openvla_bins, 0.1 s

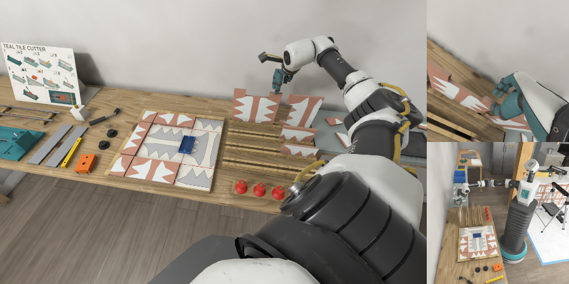R 262 -223 816, 0 64 77, 17 -75 63, 22, tips 15 28 124, 24 65 125, 6 65 125, -10 40 66, -22 39 59. Base. Head -40 50. Camera 706, 0 -64 -77

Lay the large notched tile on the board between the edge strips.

128 128 128 128 128 128 58 128 128 128 128 128 128 128 128 128 128 128 128 128 128 128 128 128 128 128 128
